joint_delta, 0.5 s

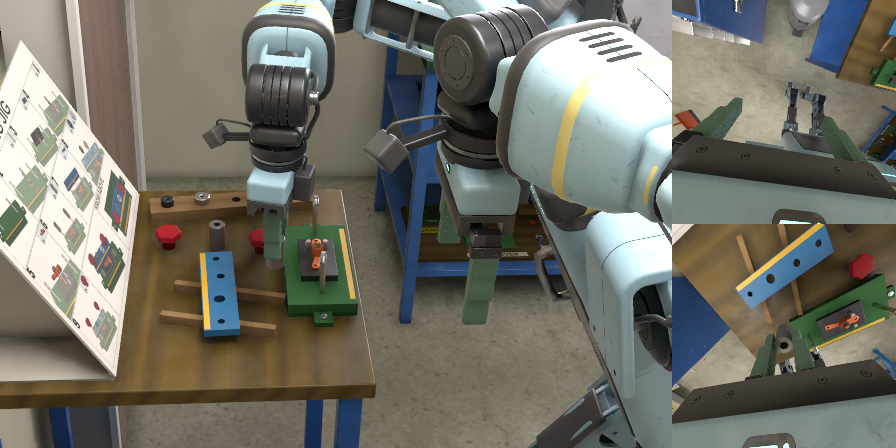R joints 126 34 -95 115 -83 87 96, 436 -115 124, 0 0 -100, -27 -96 0, 22. L joints 14 129 56 129 -38 90 -117, 285 230 335, 0 0 -100, 0 -100 0, 110. Torso joints 408. Base. Camera 486 960 876, -10 -83 -56, -100 9 5

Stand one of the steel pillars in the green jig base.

R516573509642520504606478 L499500499500499500500500
